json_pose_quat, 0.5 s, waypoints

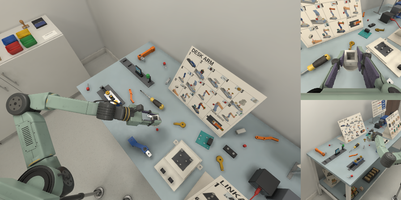R 616 -308 130, 31 -76 -57, -92 -38 0, 32. Base. Camera 350 -393 795, 47 18 -86, 27 -96 -5
{"arm": {"position": [0.616, -0.308, 0.130], "rotation": [0.258, 0.737, -0.493, 0.383], "gripper": 0.032}, "base": [0.000, 0.000, 0.000]}

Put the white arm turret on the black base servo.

{"arm": {"position": [0.678, -0.124, 0.138], "rotation": [0.183, 0.815, -0.353, 0.422], "gripper": 0.000}}
